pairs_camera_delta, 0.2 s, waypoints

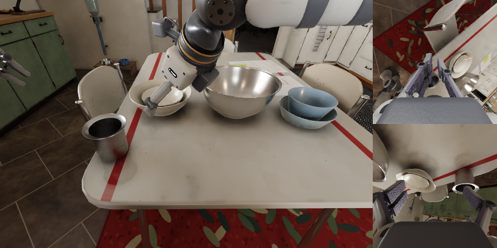R -32 -61 394, -33 34 88, -67 57 -47, 119. L -394 -115 411, 29 45 85, 43 -85 30, 12. Camera 360, 0 -79 -61

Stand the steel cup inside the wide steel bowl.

R: position x=-103 y=+14 z=-6 rotation rx=+1.1 ry=-3.6 rz=+9.1 | L: position x=+0 y=+0 z=+0 rotation rx=+0.3 ry=+0.1 rz=-0.2
